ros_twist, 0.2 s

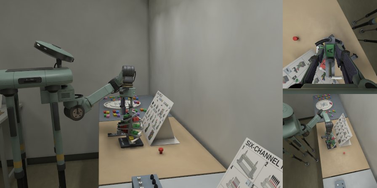R 500 -300 1068, -10 -10 -99, -69 73 0, 35. Base. Camera 38 -1697 1478, 36 91 -20, 93 -38 -2

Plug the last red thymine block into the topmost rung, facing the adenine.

twist: {linear: {x: 0.011, y: 0.018, z: 0.187}, angular: {x: 0.00, y: 0.00, z: 0.09}}
gripper: {position: 0.035}
cmd_vel: {linear: {x: 0.000, y: 0.000}, angular: {z: 0.00}}
